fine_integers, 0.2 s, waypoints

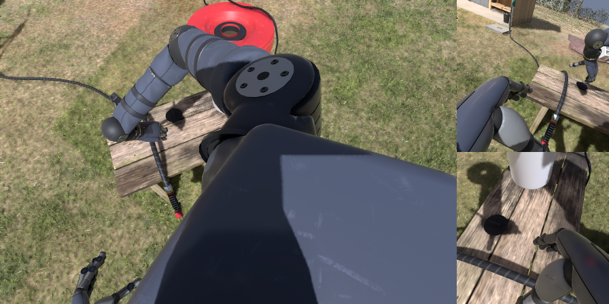R 521 -357 575, 53 -15 -84, -68 -66 -31, 96, tips 15 -12 123, 21 106 124, 4 106 125, -13 107 122, -28 104 102. L 316 71 665, -10 -80 -59, -99 15 -4, 96, tips 15 12 123, 21 -106 124, 4 -106 125, -13 -107 122, -28 -104 102. Head -71 63. Camera 71 -60 1232, 15 -43 -89, -94 -33 0
52077,-35694,57495,-26475,12427,-8557,9600,1504,-1209,12305,2109,10566,12424,399,10633,12532,-1251,10670,12162,-2811,10438,10221,31634,7088,66483,15034,-17862,8028,9600,1504,1196,12310,2112,-10563,12425,396,-10616,12531,-1256,-10692,12154,-2814,-10436,10223,-12315,10965

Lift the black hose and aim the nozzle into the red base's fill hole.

52095,-35684,55564,-26472,12425,-8560,9600,1492,-1201,12307,2112,10562,12425,393,10631,12533,-1256,10666,12164,-2814,10435,10224,31643,7081,64545,15035,-17857,8031,9600,1503,1195,12310,2112,-10562,12425,396,-10616,12531,-1257,-10691,12153,-2815,-10436,10223,-12314,10965
